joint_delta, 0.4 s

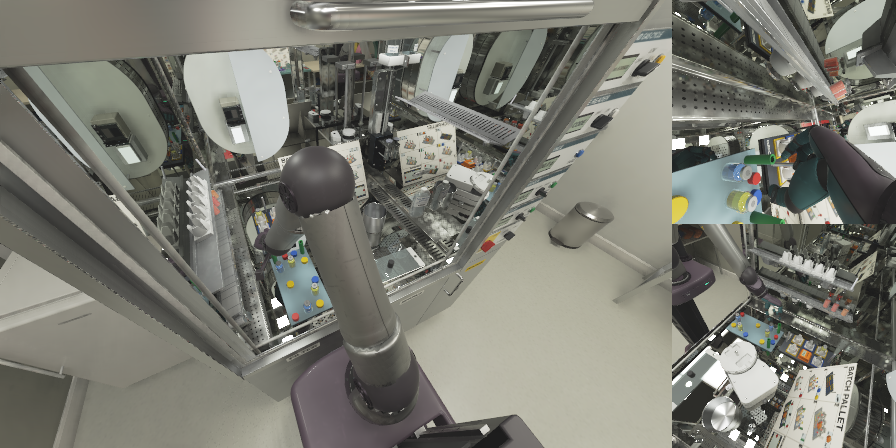R joints -11 33 4 113 23 -12 -60, 570 115 121, 29 -33 -90, 76 65 0, 25, tips 15 19 125, 15 75 125, 6 44 74, -10 40 66, -21 39 60. Torso joints 747. Base. Camera 15 120 784, 63 -29 -72, -42 -91 0

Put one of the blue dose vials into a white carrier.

R524525534534485442508501t500500500i500500500m500500501r500500500l500500500 B500500500
